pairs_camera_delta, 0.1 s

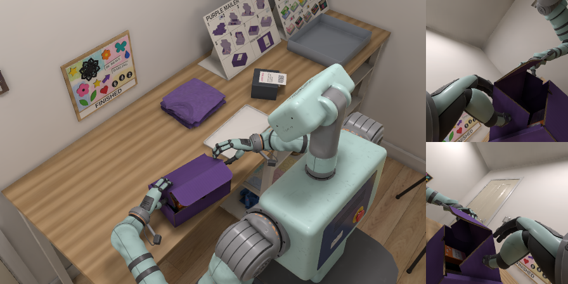R 25 57 1363, -74 61 28, -64 -51 -58, 39, tips 12 12 104, 18 64 105, 4 63 105. L -143 157 1290, 43 -12 90, -20 95 22, 39, tips 12 -13 104, 18 -66 106, 4 -64 105. Base. Camera 1974, 0 -68 -73

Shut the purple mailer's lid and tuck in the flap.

R: position x=+4 y=-3 z=-5 rotation rx=-4.7 ry=+6.8 rz=-3.2 grip=+16 thumb thumb_x=+0 thumb_y=-10 thumb_z=+0 index index_x=+0 index_y=+11 index_z=+0 middle middle_x=+0 middle_y=+12 middle_z=+0 | L: position x=+1 y=+0 z=+1 grip=-3 thumb thumb_x=+1 thumb_y=-1 thumb_z=+0 index index_x=+0 index_y=+3 index_z=+0 middle middle_x=+0 middle_y=+0 middle_z=+0 | base forward=+0 left=+0 turn_left=+0.0
